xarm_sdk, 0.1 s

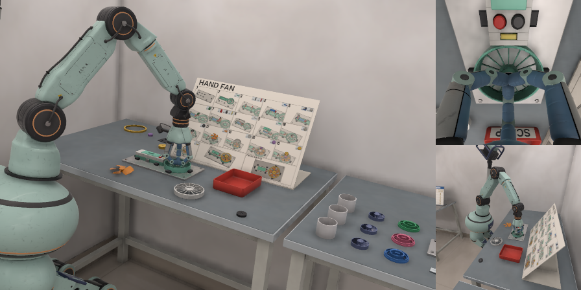R 401 -208 25, 0 1 -100, 87 -50 -1, 0, tips 0 -7 133, 6 4 133, -7 4 133. Base. Camera -1003 -1111 646, 84 44 -30, 49 -87 9
arm.set_servo_cartesian([401.3, -208.2, 24.8, -179.7, -0.4, 60.0])
arm.set_gripper_position(0)
arm.move_thumb(0.0, -6.9, 133.0)
arm.move_index(6.4, 3.8, 132.6)
arm.move_middle(-7.2, 4.1, 133.0)
base.move(0.0, 0.0, 0.0)

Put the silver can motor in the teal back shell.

arm.set_servo_cartesian([401.5, -208.3, 21.9, -179.7, -0.4, 60.0])
arm.move_thumb(0.0, -3.9, 130.9)
arm.move_index(4.3, 2.6, 131.4)
arm.move_middle(-3.2, 1.2, 130.0)
base.move(0.2, 0.1, 0.0)
